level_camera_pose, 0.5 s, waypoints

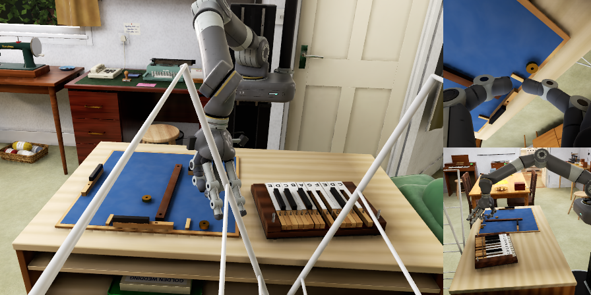R -26 483 775, -11 99 -10, 48 -3 -88, 12, tips 0 -19 158, 30 125 157, 0 17 160, -30 125 157. Base. Camera 570, 1 42 91, 100 -3 0
R494621444489599490548497412012t500500500i500500500m500500500r500500500 B500500500

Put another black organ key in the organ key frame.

R456625433483597485503486401012
